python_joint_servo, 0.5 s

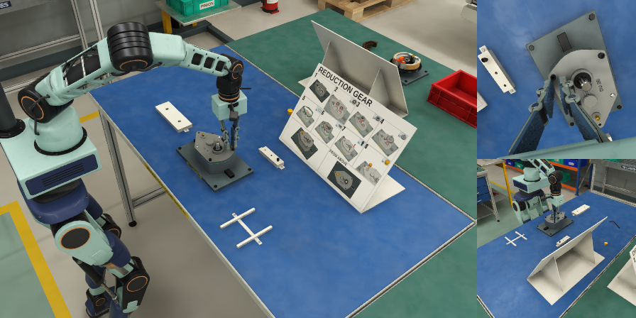R joints 60 52 54 101 -51 55 -65, 499 -191 91, 0 0 -100, -99 17 0, 12. Torso joints 424. Base. Camera -128 -1152 1057, 42 61 -67, 82 -57 -1
arm.servo_j([1.050, 0.914, 0.944, 1.754, -0.894, 0.967, -1.136])
arm.gripper.move(0.012)
torso.move(0.424)
base.move(0.000, 0.000, 0.000)

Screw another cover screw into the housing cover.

arm.servo_j([1.047, 0.931, 0.932, 1.706, -0.884, 0.984, -1.175])
base.move(0.000, 0.000, -0.001)
